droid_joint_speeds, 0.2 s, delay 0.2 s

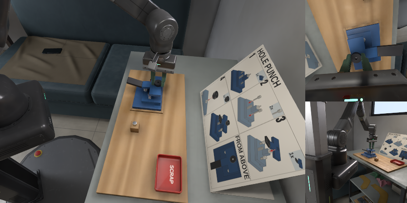R joints 6 48 82 0 49 125, 581 -124 871, 0 0 -100, -75 66 0, 27. Torso joints 464. Camera 312 -538 1346, 33 55 -77, 87 -48 3

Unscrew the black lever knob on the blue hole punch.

[0.00, 0.00, -0.01, 0.00, 0.01, -2.09, 0.84, 0.000]
